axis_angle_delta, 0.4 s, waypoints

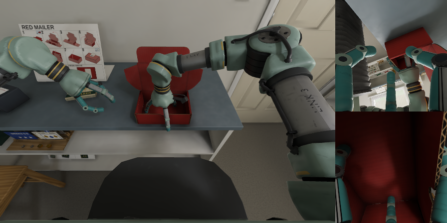R 486 24 814, 2 1 -100, -73 69 -1, 142, tips 0 -82 147, 72 41 146, -71 41 147. L 460 240 924, 7 -57 -82, 99 15 -2, 60, tips 0 38 147, 33 -19 147, -33 -19 146. Base. Head 0 49. Camera 103 2 1271, 66 0 -75, 0 -100 0

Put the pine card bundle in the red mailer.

right position: -0.7 -0.5 6.5; rotation: -0.24 0.60 0.76 0.7; thumb: 0.0 -0.1 0.0; index: 0.0 0.0 0.0; middle: 0.0 0.0 0.0
left position: -0.8 3.2 0.2; rotation: 0.36 0.36 0.86 20.8; thumb: 0.0 0.0 0.0; index: 0.0 0.0 0.0; middle: 0.0 0.0 0.0
base: 0.0 0.0 0.0
